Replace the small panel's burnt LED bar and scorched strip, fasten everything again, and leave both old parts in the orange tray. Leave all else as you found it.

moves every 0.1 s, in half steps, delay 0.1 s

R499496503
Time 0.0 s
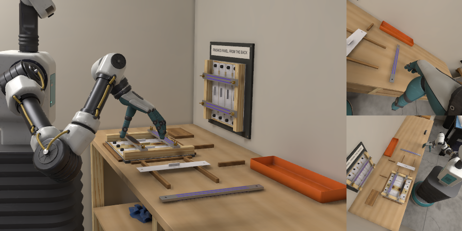C510 R480573585500600500600500507096t515488623i521606624m504606625r487607622l472604602e429578532

R499490503
R499478503e494480496
R498468505e490468497
R500466504e488466496
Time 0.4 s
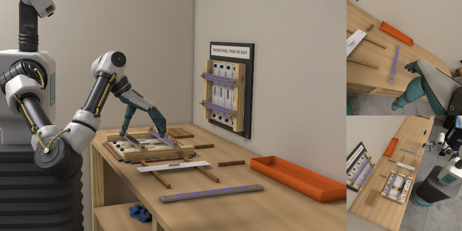C510 R480572584500600500600500507096t515488623i521606624m504606625r487607622l472604602e430577532

Re488480496
R499496503
hold
hold
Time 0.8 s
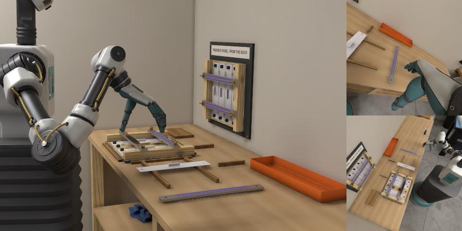C510 R480568585500600500600500507096t515488623i521606624m504606625r487607622l472604602e428573532

hold
hold
Rt502501500i500502499
Rt527518502i501506497m500506499r500502499
R499496503t554548492i503523487m500519496r499511496l498503498
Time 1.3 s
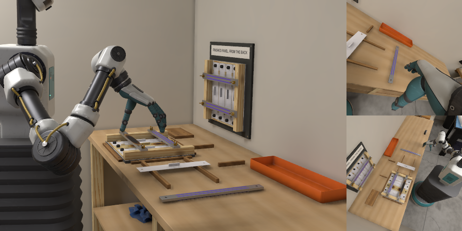C510 R480568585500600500600500507096t515488623i521606624m504606625r487607622l472604602e428573532

Rt556576473i505533478m500534487r497525488l495508495
Rt525588455i505533475m500534484r496528484l491514489
Rt489572459i503521480m501526482l490516486
Ri501508491m501512490r498510492l494509490
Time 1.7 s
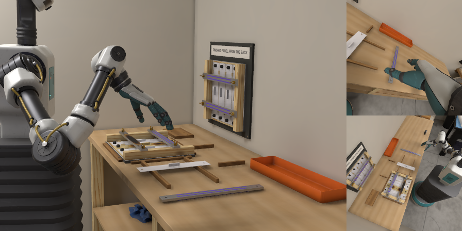C510 R480568585500600500600500507060t580562600i525634607m504640614r485630611l467611598e428573532

Rt488513493i499500500m500505495r499506495l497505494
Rt495497504i495484514m499486511r500498501l499502497
Rt494483511i491454526m499437522r501466517l500487509
Rt485470512i493424523m501402494r505418507l508447514
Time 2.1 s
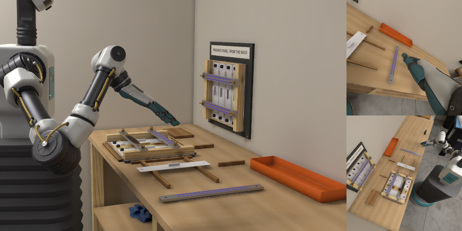C510 R480568585500600500600500507028t561600577i525636605m504649607r483640603l461620589e428573532

Rt474459504i496431510m502414457r507409466l515424487
Rt470462495i499458499m502456451r505440447l514438459
Rt479473493i500481496m501490473
Rt488485495i501492498m501499492l504497481
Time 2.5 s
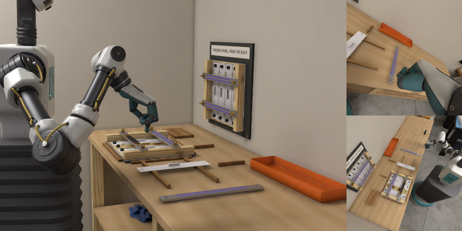C510 R480568585500600500600500507000t534560586i517557627m505545583r490542582l474541582e428573532

Rt496496497r500500496l501499494
Rt497497498i500497499l500500496 B499501501
B497505506
B494512513
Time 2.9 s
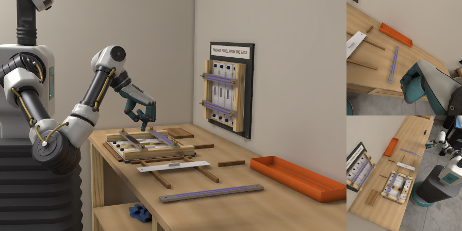C510 R480568585500600500600500507000t523546581i517549625m506544575r490541566l478538561e428573532

B489520522
B485527529
B481533537
B477538543
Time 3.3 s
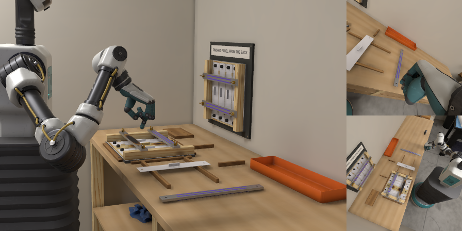C510 R478568597500600500599500513000t521544580i517548624m506544575r490541566l478538560e430573543

B474543548
B471547553
B470549556
B468552560
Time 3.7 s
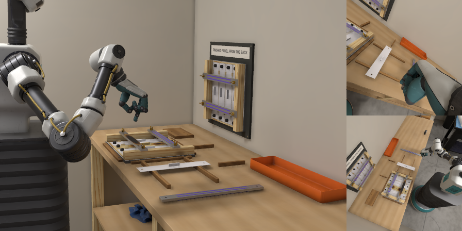C510 R470568627500600500597500526000t521544580i517548624m506544575r490541566l478538560e429573567

B468553561
B467554561
B468553560
B469550557
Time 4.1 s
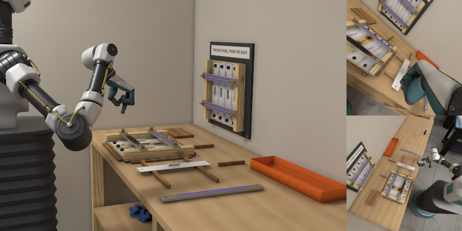C510 R454568664500600500591500542000t521544580i517548624m506544575r490541566l478538560e425573597

B471548554
B473544550
B477539545
B479534539
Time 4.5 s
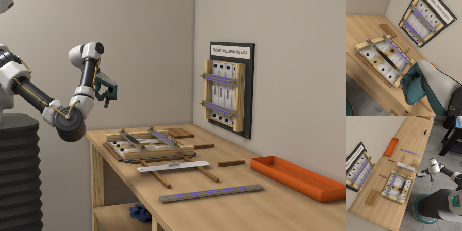C510 R434568694500600500583500556000t521544580i517548624m506544575r490541566l478538560e416573622

B483529532
B487522525
B492514516
B496507508
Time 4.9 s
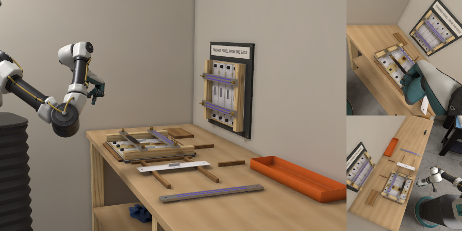C510 R419567711500600500577500564000t521544580i517548624m506544575r490541566l478538560e408572637

hold
hold
hold
hold
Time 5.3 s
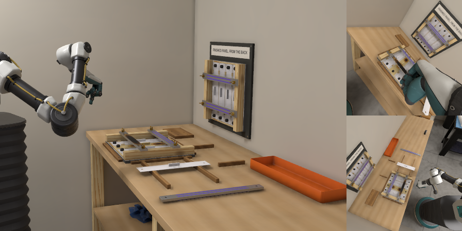C510 R418568712500600500576500565000t521544580i517548624m506544575r490541566l478538560e407572639

hold
hold
hold
hold
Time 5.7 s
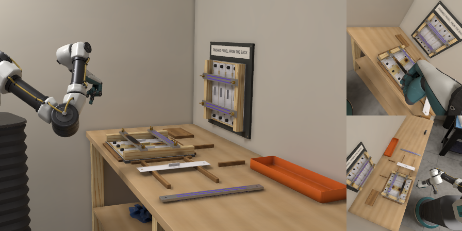C510 R417568713500600500576500565000t521544580i517548624m506544575r490541566l478538560e407573640

hold
hold
R495498504501500502500
R494498507503500503500
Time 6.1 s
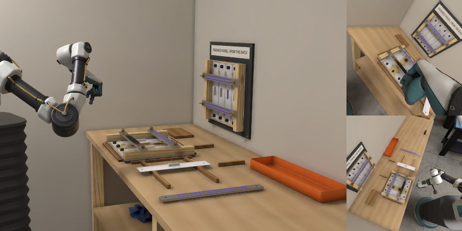C510 R417568713500600500576500565000t521544580i517548624m506544575r490541566l478538560e407573640

R493500511506498504500
R492502514507498508500
R491502516508498510500
R489502517511498513500
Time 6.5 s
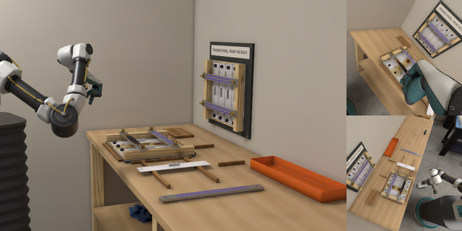C510 R416568715495600504575501566000t521544580i517548624m506544575r490541566l478538560e407573640

R486504520515498516500
R485504523515500518500
R485504527519500521500
R483502530520502525500
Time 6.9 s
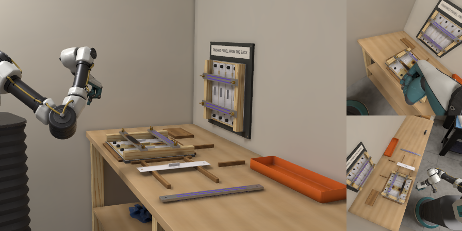C510 R414569718486598512575502567000t521544580i517548624m506544575r490541566l478538560e406574638

R483500530522502530500
R482496530525504533500
R483494530526506535500
R486490531529508538500
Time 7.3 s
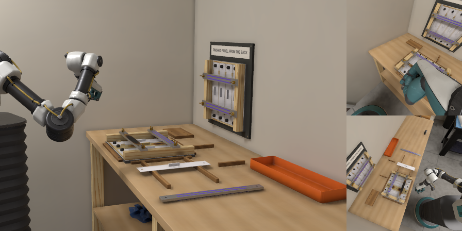C510 R410570725465589529575508566000t521544580i517548624m506544575r490541566l478538560e404576636

R490486531531510542500
R496482529532514546500
R502478527532518550500
R511474524533520554500
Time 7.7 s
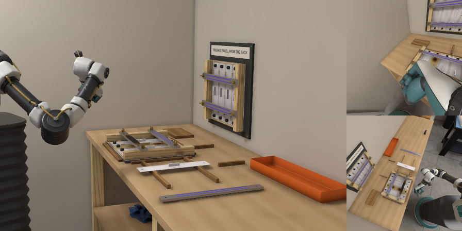C510 R408566732445567549576517563000t521544580i517548624m506544575r490541566l478538560e401578632

R523470521534524558500
R539468517536528561500
R553470510537534563500
R569474502537538565500
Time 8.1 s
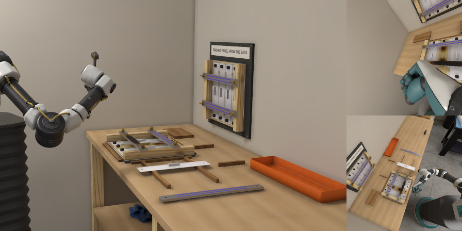C510 R412560736435534568576532557000t521544580i517548624m506544575r490541566l478538560e397579628

R586478491537542569500
R603486478538546571500
R619500464536550572500
R632516448536554572500
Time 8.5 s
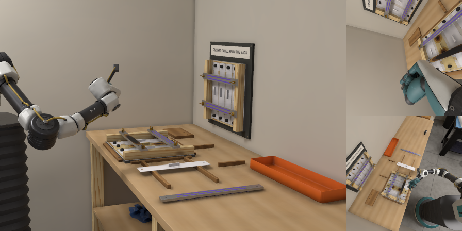C510 R430554735453486587569555547000t521544580i517548624m506544575r490541566l478538560e393579622

R643530431538560573500
R647542413538564573500
R639546398539566569500
R627540390543566563500
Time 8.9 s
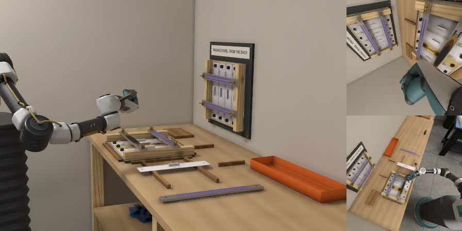C510 R460559722505452588553576539000t521544580i517548624m506544575r490541566l478538560e389580617

R609524393547564557500
R587506401551560551500
R564490416555556543500
R547480427558552540500
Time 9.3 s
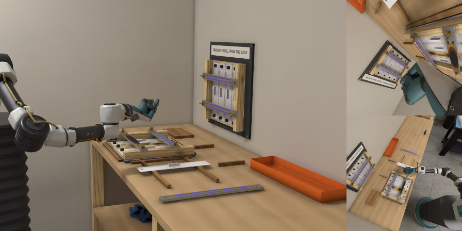C510 R486564699559443556537582544000t521544580i517548624m506544575r490541566l478538560e386579614

R534480436562550539500
R522486440562546541500
R511498445562546541500
R504510447559544542500
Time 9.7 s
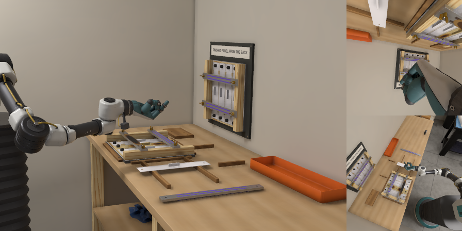C510 R495563683587451508533570563000t521544580i517548624m506544575r490541566l478538560e386580615

R497530452558544546500
R493544458558542553500
R492558469555538556500
R496564478551530556500
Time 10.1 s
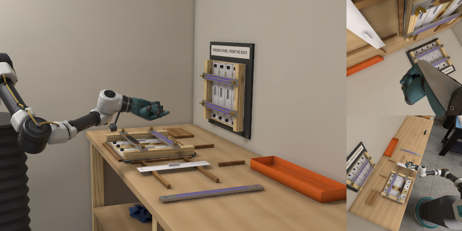C510 R496572669593493464534550579000t521544580i517548624m506544575r490541566l478538560e387581617

R500564489545522551500
R501558497541518551500
R498552507537514548500
R495546515537510546500
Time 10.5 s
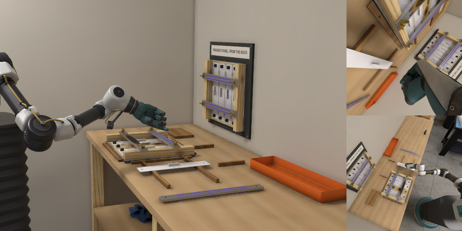C510 R496587667581538455531537588000t521544580i517548624m506544575r490541566l478538560e391580620

R490542519536506544500
R485534523533504543500
R481528524533504541500
R480524527529502538500
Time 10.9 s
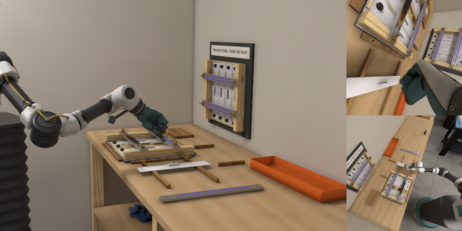C510 R493597671563569464526524593000t521544580i517548624m506544575r490541566l478538560e395577622

R481520529529500536500
R480516531528498534500
R480510531529496532500
R480504531528496530500
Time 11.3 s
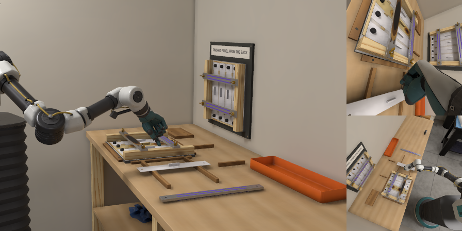C510 R489602676545586477522513597000t521544580i517548624m506544575r490541566l478538560e398575624

R479498529527496526500
R479494529526496524500
R479490529526496522500
R480486527525496521500
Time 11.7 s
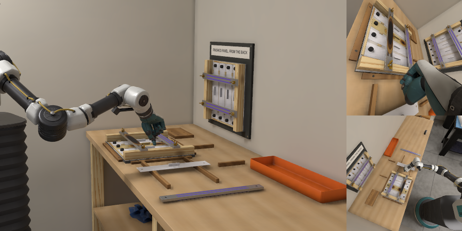C510 R484603684526597498518497598000t521544580i517548624m506544575r490541566l478538560e400572624

R482484526522494519500
R483482523522494519500
R483480523522496518500
R484478521519498516500
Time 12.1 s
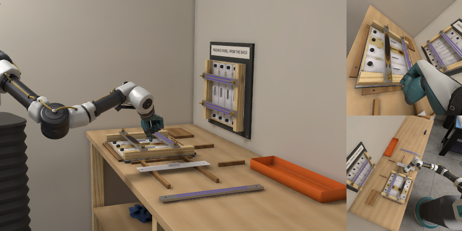C510 R480601689512598514516484597000t521544580i517548624m506544575r490541566l478538560e402571625

R486478518518498513500
R487478518517496511500
R489480515514496510500
R490480512512498508500
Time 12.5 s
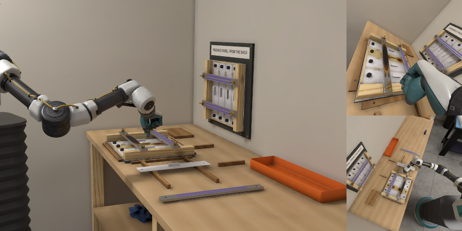C510 R478597693503597526516474595000t521544580i517548624m506544575r490541566l478538560e403569625

R491484510512498508500
R493484509509498507500
R492488507506498504500
R493490505505500502500
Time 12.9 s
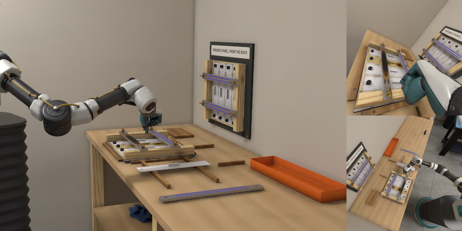C510 R477594696497595532516468594000t521544580i517548624m506544575r490541566l478538560e404568626

hold
R496494501
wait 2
R498496501
hold
R498502501
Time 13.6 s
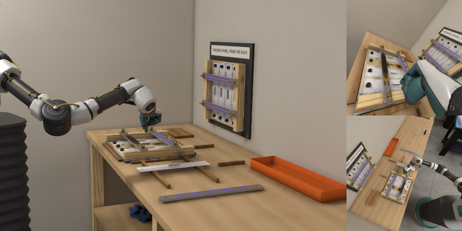C510 R476594696496594534516467593000t521544580i517548624m506544575r490541566l478538560e404568625

R496510501
R496522500
R496532500500498500500
R496532501
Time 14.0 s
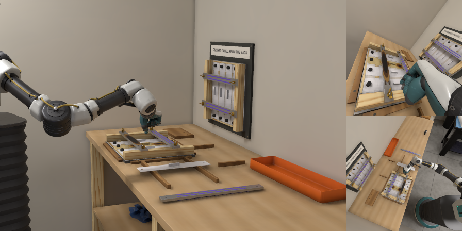C510 R476596696496594534516467593000t521544580i517548624m506544575r490541566l478538560e404569626

R496524501
R496512501
hold
hold
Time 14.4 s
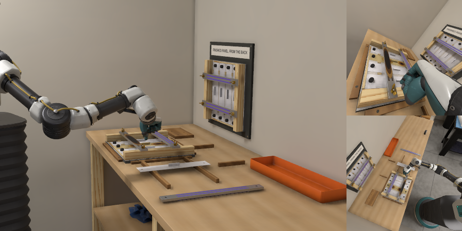C510 R476602696496594534516467593000t521544580i517548624m506544575r490541566l478538560e403571627

hold
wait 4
R496492500
hold
hold
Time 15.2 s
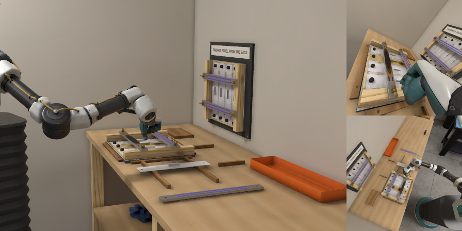C510 R476601696496594534516467593000t521544580i517548624m506544575r490541566l478538560e403571627

R496496501
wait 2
R500508496
R503520492
R503530492498502501500
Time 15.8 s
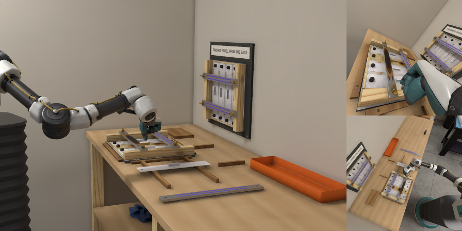C510 R476603696496594534516467593000t521544580i517548624m506544575r490541566l478538560e403571627

R501532497
R493522505
R486510509
R476498509
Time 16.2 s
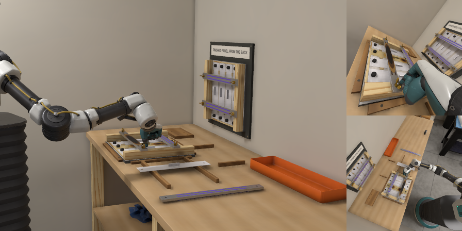C510 R476609696496594534517467593000t521544580i517548624m506544575r490541566l478538560e402573629

R467496504
R466494494
R467496485i500501500
R476496475
